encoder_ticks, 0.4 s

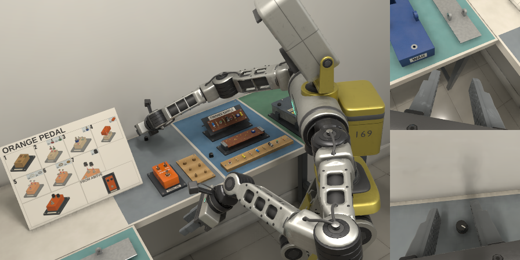R joints 76 25 -95 42 -148 64 92, 690 -401 58, 49 -64 -59, -79 -61 0, 40. L joints 83 84 -90 137 -136 55 60, 438 277 162, 73 -10 -68, -14 -99 0, 39. Torso joints 431. Base. Camera 255 1098 982, 12 -84 -53, -99 -6 -14
2910,2336,968,2527,363,2775,3098,40,2987,3008,1022,3612,502,2677,2729,39,431,0,0,2048

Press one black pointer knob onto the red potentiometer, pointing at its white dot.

2884,2318,964,2492,352,2750,3116,29,2987,3008,1022,3612,502,2677,2729,39,431,0,0,2048
